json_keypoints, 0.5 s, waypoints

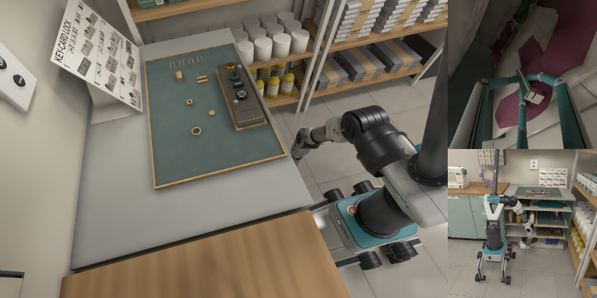R 489 -258 83, 88 17 -44, -42 -15 -90, 16, tips 0 -10 199, 14 7 200, -15 8 199. Base. Camera 673 123 1466, -7 -53 -84, -97 24 -7
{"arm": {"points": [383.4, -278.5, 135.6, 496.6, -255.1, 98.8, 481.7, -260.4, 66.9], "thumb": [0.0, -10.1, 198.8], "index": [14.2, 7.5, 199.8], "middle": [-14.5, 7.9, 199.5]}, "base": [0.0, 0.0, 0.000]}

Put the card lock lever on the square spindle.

{"arm": {"points": [383.2, -278.4, 129.9, 497.4, -254.7, 95.0, 480.7, -260.7, 59.2], "thumb": [0.0, -12.7, 199.0], "index": [15.4, 8.1, 200.0], "middle": [-15.8, 8.5, 199.6]}}
